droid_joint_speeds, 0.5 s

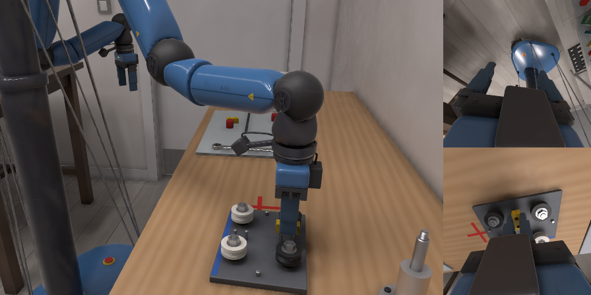R joints 83 31 65 0 -95 -37, 146 -748 56, 0 0 -100, -72 -69 0, 15. L joints 10 -24 134 0 -111 -10, 276 250 87, 0 0 -100, 0 -100 0, 94. Torso joints 777. Base. Camera -268 -1132 427, 54 75 -38, 81 -58 0

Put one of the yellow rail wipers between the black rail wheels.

[0.00, -0.01, -0.03, 0.00, 0.04, 0.00, 1.00, 0.00, 0.00, 0.00, 0.00, 0.00, 0.00, 0.00, 0.000, 0.000, 0.000, 0.000]
